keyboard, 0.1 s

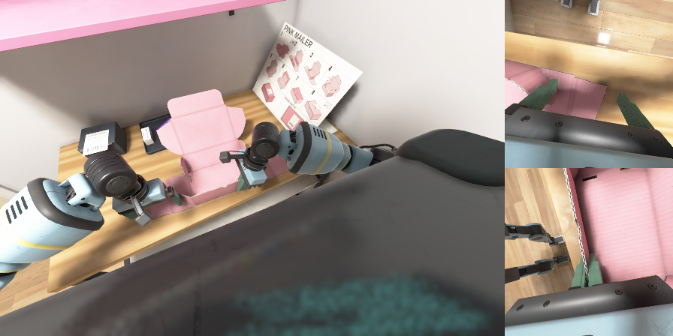R -40 527 266, -35 93 -14, -38 -1 93, 3. L -282 516 183, 1 100 0, -92 1 -38, 110. Base. Camera 1355, 0 84 54, 100 0 0

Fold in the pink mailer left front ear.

L> d8 w13
